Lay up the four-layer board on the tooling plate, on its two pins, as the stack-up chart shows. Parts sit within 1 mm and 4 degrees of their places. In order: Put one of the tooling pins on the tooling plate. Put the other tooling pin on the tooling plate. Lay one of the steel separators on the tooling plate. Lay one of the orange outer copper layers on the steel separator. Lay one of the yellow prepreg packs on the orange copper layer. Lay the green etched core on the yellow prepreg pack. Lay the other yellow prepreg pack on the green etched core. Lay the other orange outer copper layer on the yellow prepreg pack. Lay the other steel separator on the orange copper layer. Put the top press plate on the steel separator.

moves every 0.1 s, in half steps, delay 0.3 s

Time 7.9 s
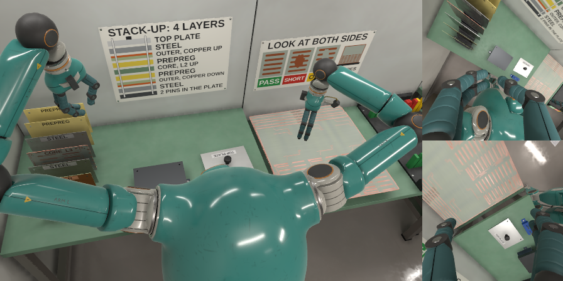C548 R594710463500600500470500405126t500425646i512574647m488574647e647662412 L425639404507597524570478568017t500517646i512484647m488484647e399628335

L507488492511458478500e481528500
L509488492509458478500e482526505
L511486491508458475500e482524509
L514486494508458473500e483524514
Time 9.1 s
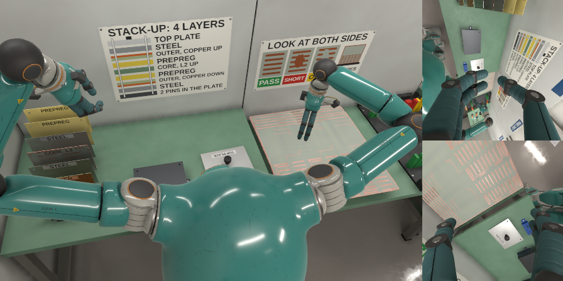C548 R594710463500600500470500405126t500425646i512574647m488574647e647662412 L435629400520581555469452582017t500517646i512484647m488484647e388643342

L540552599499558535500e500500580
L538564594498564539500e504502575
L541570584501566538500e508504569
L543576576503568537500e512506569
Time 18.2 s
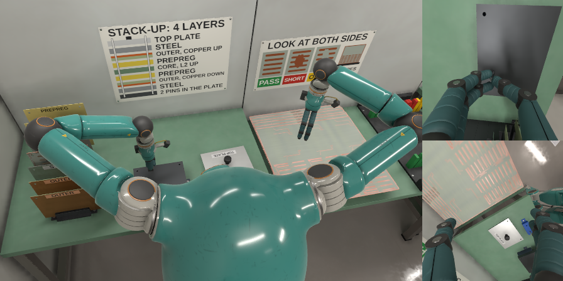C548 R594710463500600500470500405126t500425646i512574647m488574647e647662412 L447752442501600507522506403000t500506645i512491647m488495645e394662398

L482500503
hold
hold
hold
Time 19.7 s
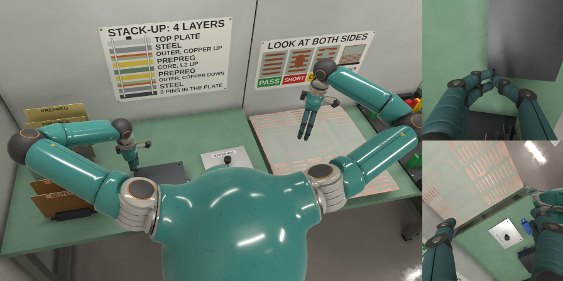C548 R594710463500600500470500405126t500425646i512574647m488574647e647662412 L434755444503599512522511403000t500506645i512491647m488495645e388662387

L500512500
L500512500
L500512500
L500508500
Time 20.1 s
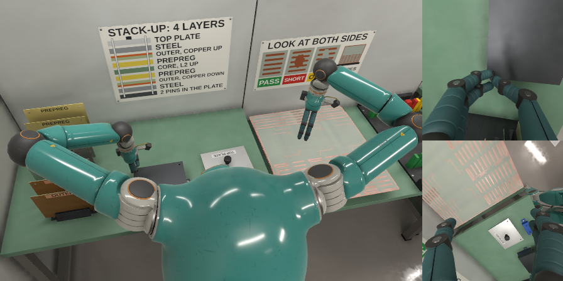C548 R594710463500600500470500405126t500425646i512574647m488574647e647662412 L434757444503599514522513403000t500506645i512491647m488495645e388664387

hold
hold
Lt500498499i500505498
Lt500499500i500502499
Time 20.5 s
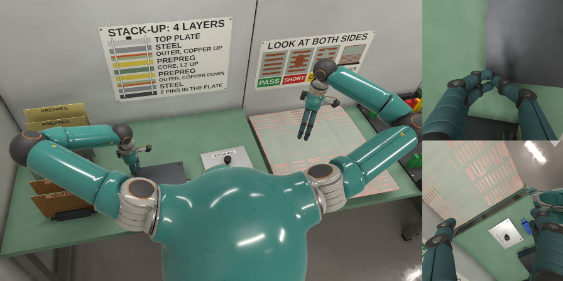C548 R594710463500600500470500405126t500425646i512574647m488574647e647662412 L434759444503599514522513403000t500506645i512491647m488495645e388665387

L500502500t500501500i500499500m500499500
Lt500502500i500498500m500497500
Lt500503500i500497500m500496500
Lt500504500i500496500m500495500
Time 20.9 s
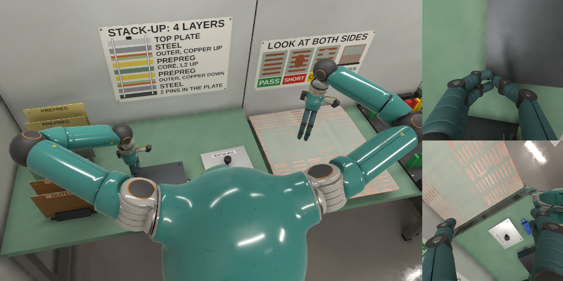C548 R594710463500600500470500405126t500425646i512574647m488574647e647662412 L434759444503599514522513403000t500507645i512491647m488495645e388665387

Lt500508500i500494500m500493501
Li500496500m500493501
Lm500495501
Lm500497501
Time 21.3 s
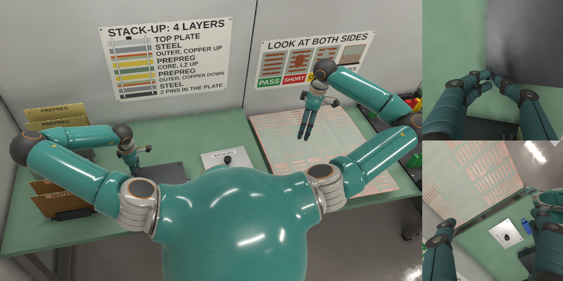C548 R594710463500600500470500405126t500425646i512574647m488574647e647662412 L434760444503599514522513403003t500510645i512488647m488492645e388665387

hold
hold
hold
hold
hold
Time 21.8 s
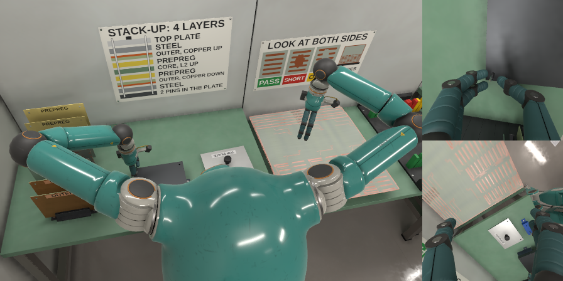C548 R594710463500600500470500405126t500425646i512574647m488574647e647662412 L434760444503599514522513403015t500517645i512484647m488485646e388665387

L500492500
L502482501
L504468499
L511460497
L540470492
L574488485497500501500e520496542
L601500479e533504567
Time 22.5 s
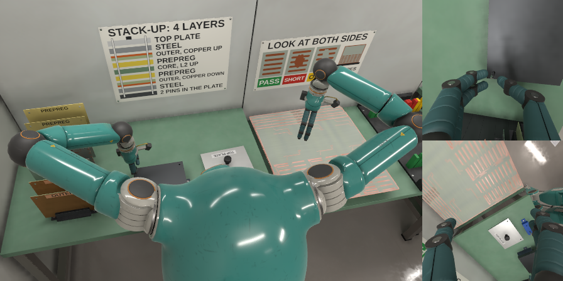C548 R594710463500600500470500405126t500425646i512574647m488574647e647662412 L434756444503599514522513403015t500517645i512484647m488485646e388663386

L614502477497500501500
L617506476
L619504476498500499500
L619504475496500499500e577520587
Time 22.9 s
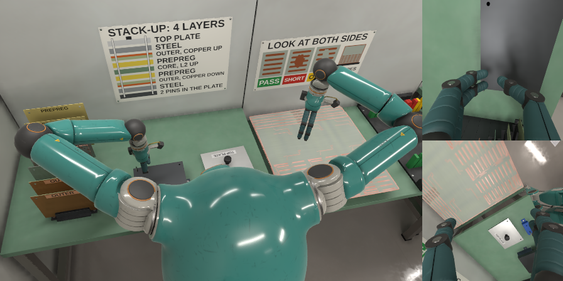C548 R594710463500600500470500405126t500425646i512574647m488574647e647662412 L449752440503599513522512403015t500517645i512484647m488485646e392662394

L619504476496500501500e589518585
L619502476e597520579
L619504476498500499500e604522570
L615504475496500499500e609522561
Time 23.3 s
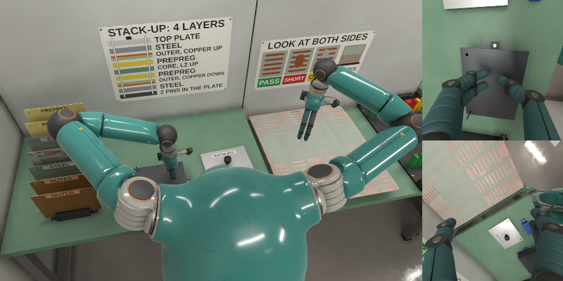C548 R594709463500600500470500405126t500425646i512574647m488574647e647662412 L475753435502599510522510403015t500517645i512484647m488485646e406667413

L614504477e610520549
L600508483498500499500
L580510492
L559514500498500499500
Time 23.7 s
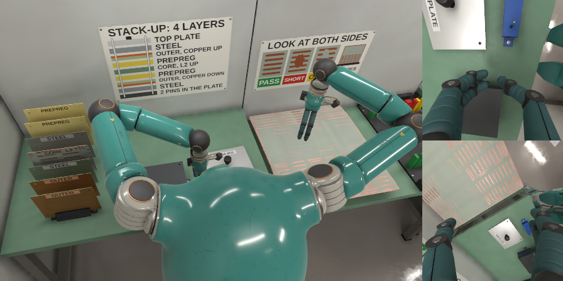C548 R594710463500600500470500405126t500425646i512574647m488574647e647662412 L500753429501600508522507403015t500517645i512484647m488485646e429671429

L544514507
L523510505
hold
L500500500
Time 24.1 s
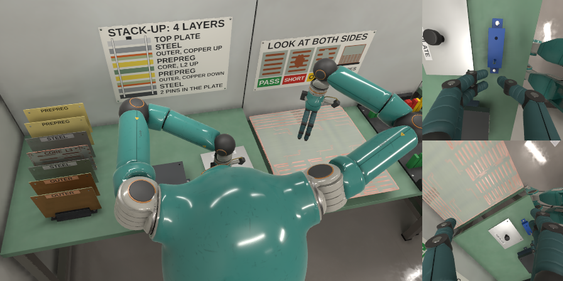C548 R594710463500600500470500405126t500425646i512574647m488574647e647662412 L519756427501600506522506403015t500517645i512484647m488485646e447676435

hold
hold
hold
hold
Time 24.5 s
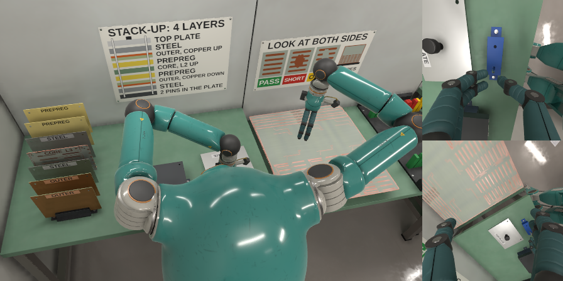C548 R594710463500600500470500405126t500425646i512574647m488574647e647662412 L522757427501600506522506403015t500517645i512484647m488485646e450677435

L499512502
L499524502
L500530500
L498530499
L498528499
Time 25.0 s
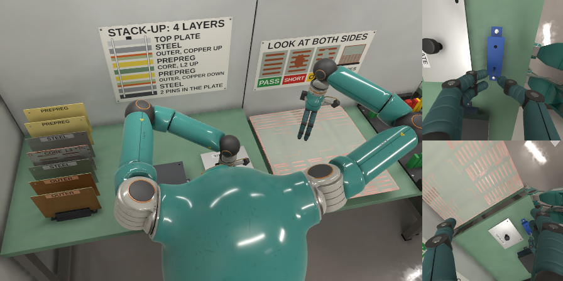C548 R594710463500600500470500405126t500425646i512574647m488574647e647662412 L522759428501600506522506403015t500517645i512484647m488485646e450678435

L500522500
L500512500
L500504500
hold
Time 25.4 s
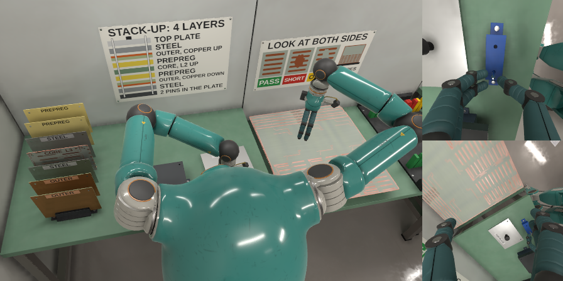C548 R594710463500600500470500405126t500425646i512574647m488574647e647662412 L522765428501600506522506403015t500517645i512484647m488485646e451682435

hold
Lt500496500i500505500m500504500
Lt500495500i500506500m500505500
Lt500495500
Lt500495500i500506500m500505500
Lt500495500i500506500m500505500
